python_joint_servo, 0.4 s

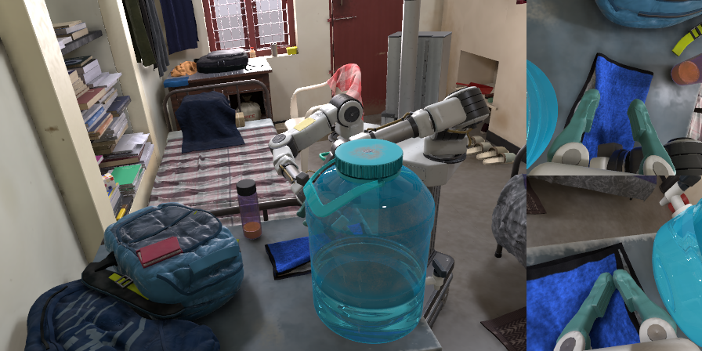R joints 35 107 87 91 111 -42 -101, 499 104 22, 4 83 -56, 63 41 66, 0. L joints 32 59 71 90 110 -39 20, 599 0 140, 48 -34 -81, -58 -81 0, 33. Torso joints 508. Camera 1311 515 717, -66 -60 -45, -63 77 -11
right.servo_j([0.614, 1.874, 1.520, 1.587, 1.945, -0.741, -1.770])
right.gripper.move(0.000)
left.servo_j([0.550, 1.028, 1.237, 1.568, 1.928, -0.683, 0.345])
left.gripper.move(0.033)
torso.move(0.508)

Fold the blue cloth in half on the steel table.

right.servo_j([0.645, 1.848, 1.534, 1.614, 1.950, -0.753, -1.743])
